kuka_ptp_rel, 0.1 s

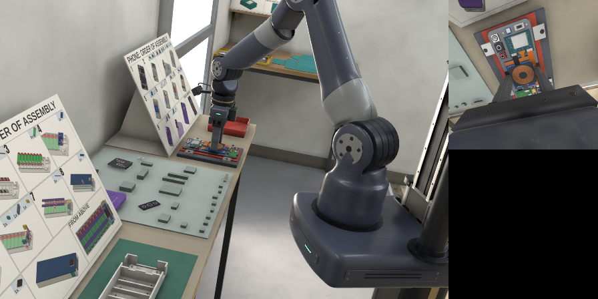R joints 59 43 87 0 49 -39, 300 -397 36, 0 0 -100, -34 -94 0, 49. Torso joints 525. Base. Camera 589 927 584, -21 -90 -39, -98 17 14

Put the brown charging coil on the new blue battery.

PTP_REL {A1 0.04, A2 0.14, A3 0.11, A4 0.00, A5 -0.24, A6 -0.04}
GRIP(46.7)
